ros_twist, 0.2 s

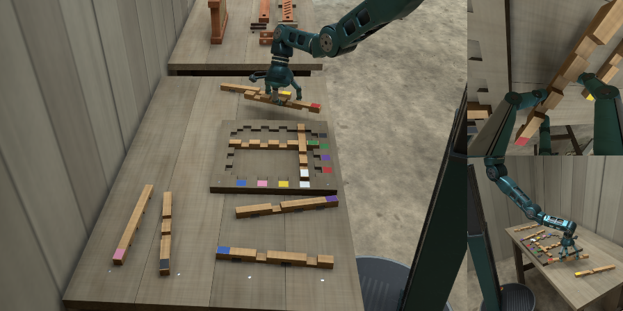R 493 -253 49, 0 -17 -98, -1 -98 17, 70, tips 0 -4 150, 54 31 155, -54 31 155. Base. Camera 7 1119 890, 36 -72 -60, -91 -42 -4

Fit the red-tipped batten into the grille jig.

twist: {linear: {x: 0.000, y: -0.001, z: 0.087}, angular: {x: 0.00, y: 0.00, z: 0.00}}
gripper: {position: 0.055}
thumb: {thumb_x: 0.000, thumb_y: 0.000, thumb_z: 0.000}
index: {index_x: 0.000, index_y: 0.000, index_z: 0.000}
middle: {middle_x: 0.000, middle_y: 0.000, middle_z: 0.000}
cmd_vel: {linear: {x: 0.000, y: 0.000}, angular: {z: 0.00}}
